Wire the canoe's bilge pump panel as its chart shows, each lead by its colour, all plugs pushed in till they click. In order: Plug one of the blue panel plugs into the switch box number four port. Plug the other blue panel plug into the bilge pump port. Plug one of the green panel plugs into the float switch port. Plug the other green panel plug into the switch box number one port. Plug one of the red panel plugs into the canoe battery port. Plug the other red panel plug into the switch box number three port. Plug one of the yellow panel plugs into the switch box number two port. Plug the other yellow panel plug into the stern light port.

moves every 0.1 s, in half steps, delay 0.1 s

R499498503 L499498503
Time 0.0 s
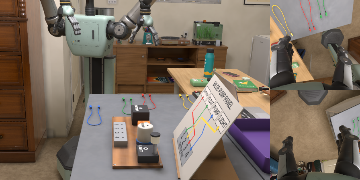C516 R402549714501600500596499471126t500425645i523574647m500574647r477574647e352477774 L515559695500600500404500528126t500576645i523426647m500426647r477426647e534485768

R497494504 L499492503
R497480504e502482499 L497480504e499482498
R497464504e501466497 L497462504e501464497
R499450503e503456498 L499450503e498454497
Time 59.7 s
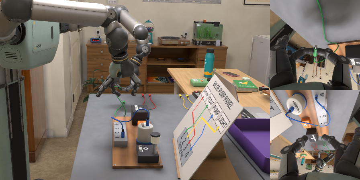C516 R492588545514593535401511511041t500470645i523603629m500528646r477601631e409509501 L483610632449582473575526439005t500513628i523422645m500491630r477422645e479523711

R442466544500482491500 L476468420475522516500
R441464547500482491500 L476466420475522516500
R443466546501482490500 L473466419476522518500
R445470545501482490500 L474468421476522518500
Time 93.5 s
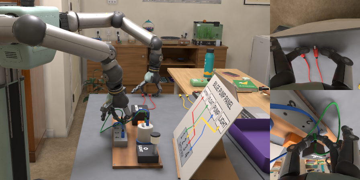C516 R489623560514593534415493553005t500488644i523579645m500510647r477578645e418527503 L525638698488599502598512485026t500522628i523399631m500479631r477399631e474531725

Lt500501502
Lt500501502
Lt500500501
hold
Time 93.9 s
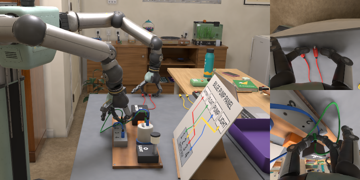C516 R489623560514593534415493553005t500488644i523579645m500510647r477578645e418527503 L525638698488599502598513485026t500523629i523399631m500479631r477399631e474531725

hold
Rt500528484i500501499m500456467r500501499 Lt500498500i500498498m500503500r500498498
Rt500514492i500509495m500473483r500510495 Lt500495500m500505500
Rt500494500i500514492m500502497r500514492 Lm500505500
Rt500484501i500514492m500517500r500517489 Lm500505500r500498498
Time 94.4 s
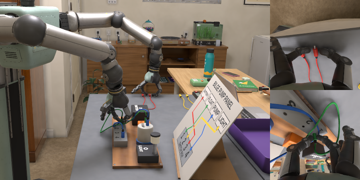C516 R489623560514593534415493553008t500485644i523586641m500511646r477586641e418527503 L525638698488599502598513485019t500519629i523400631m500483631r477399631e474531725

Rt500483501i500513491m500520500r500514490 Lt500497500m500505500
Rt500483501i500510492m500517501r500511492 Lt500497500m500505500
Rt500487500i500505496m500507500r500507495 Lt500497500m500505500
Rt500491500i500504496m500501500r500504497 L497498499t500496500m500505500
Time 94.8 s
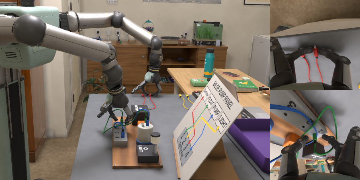C516 R489623560514593534415494553041t500470645i523598633m500529646r477600631e418527503 L525638698488599502598513485011t500517629i523400631m500488631r477400631e474531725

Ri500504496m500499500 Lt500498498i500498498m500505497r500498498
Rt500498500i500504496 Lt500491494i500501500m500515490r500501500
Ri500502498m500499500 Lt500485489i500503503m500524481r500503503
Rt500506499i500503497m500488497r500499501 Lt500483488i500505504m500526479r500505504
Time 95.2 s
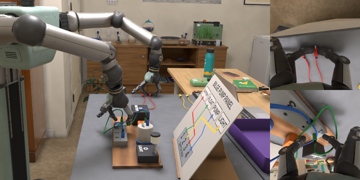C516 R489623560514593534415494553047t500464645i523598633m500529646r477603629e418527503 L525638698487599502598513485007t500515628i523402633m500490630r477402633e474531725

Rt500517496i500501500m500475491r500496503 Lt500482489i500505504m500527479r500505504
Rt500526493i500498502m500465485r500493506 Li500506504r500505504
R497496499t500500501i500504496m500511503r500502498 L497494499r500505503
R499490498i500505495m500522507 L497490499i500504503m500528478
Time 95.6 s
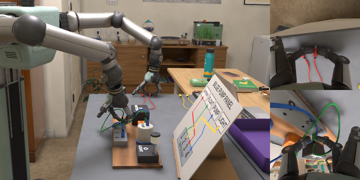C516 R489623560514593534415493553008t500481641i523597634m500507640r477598633e418527503 L525638698487599502598513485005t500513628i523409638m500490630r477408638e474531725

R499476494t500487504m500527507 L498480497i500505503m500528477r500503502
R493464492500498500500m500510502 L496468493498502501500r500506503
R491450496499494498500m500501500 L490458483494504501500i500502501
R488444502498488497500m500497499 L486454467489508504500i500502501
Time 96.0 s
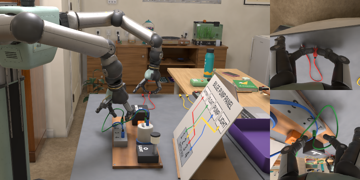C516 R488616559514593534414494551044t500469645i523602629m500531647r477603629e416524502 L524632696487599500598513484005t500513628i523414642m500490630r477416642e473528726

R490446510496484493500t500501500 L480454447483514510500i500503501r500505502
R492454514496480493500 L476458433479518512500
R496458518496478493500 L473462423476518514500i500503502r500505502
R496458521495478491500 L471466415472520516500i500505502
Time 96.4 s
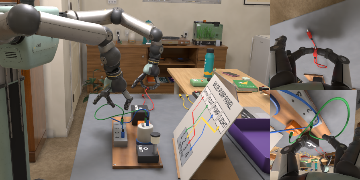C516 R487607561514593533409499540041t500470645i523602629m500529646r477603629e414519501 L520624684480597489595516472005t500513628i523417643m500490630r477420644e474526725

R493460525493476492500 L470466414471522514500
R494458526495476491500e510468517 L468466415471522514500i500502501
R495458528495476491500 L468466415471520514500i500501500
R496460525495474491500 L471466415471520514500
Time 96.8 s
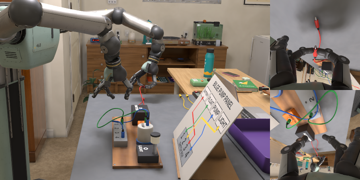C516 R486597568514594531403508521041t500470645i523602629m500529646r477603629e415511504 L513616663465589472586518452005t500513628i523421645m500490630r477422645e477526719

R496460525495474491500 L471466415472520516500
R496460525495474491500 L470466414472520516500e519492448
R496460525495476491500 L470466414471522514500e518486446
R494458526495476491500 L471466415471522514500e520498441
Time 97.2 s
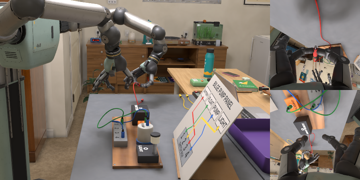C516 R486590572514594531401514504041t500470645i523602629m500529646r477603629e416507507 L507610646452579462576517437005t500513628i523422645m500490630r477422645e479525712

R494460526495476491500 L471468415471520514500e517504440
R497460527495474491500 L470468414471520514500e516510434
R497460527493474492500 L469468416471520514500e514512430
R496460525495476491500 L468468415471520514500e511512425
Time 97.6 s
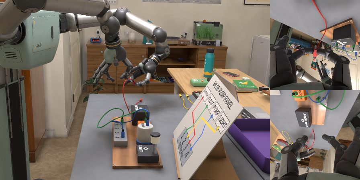C516 R486581578515594530403520485041t500470645i523602629m500529646r477603629e417502510 L501602628438564456564509423005t500513628i523422645m500490630r477422645e482525700

R496466525495478491500 L468468415471520514500e509512422
R495470524496478493500 L470468414472520516500e505510415
R497476523496480493500 L469468412472522516500e499510413
R498486522497484495500 L469468416471520514500e499520413
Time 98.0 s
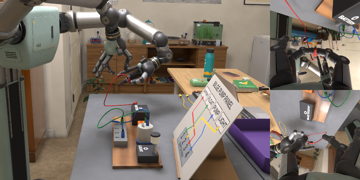C516 R486573584516595529409525466041t500470645i523602629m500529646r477603629e418495515 L494594606422545456548497412005t500513628i523422645m500490630r477422645e484527680

R499498519498488497500 L472472426475516512500e494524423
R502506515498492497500 L475476436478514510500
R501510511 L482482455484510509500
R499512510499498498500 L487488473490506506500
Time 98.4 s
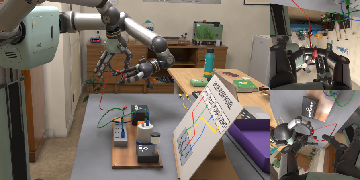C516 R486574587516595528412527460041t500470645i523602629m500529646r477603629e420495517 L489589592414531459539486409005t500513628i523422645m500490630r477422645e483531666

R499512507 L493494488
R499510507
hold
hold
